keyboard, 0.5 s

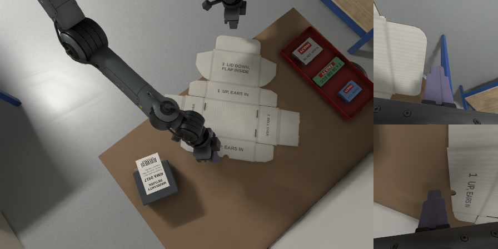R 98 890 99, 41 84 -35, 15 31 94, 0. L 183 894 609, 20 98 -3, 15 0 99, 0. Base. Camera 939, 0 97 24, 100 0 0

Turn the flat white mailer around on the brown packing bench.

R> d3 f23 w1 k1 q1 L> a3 f23 s3
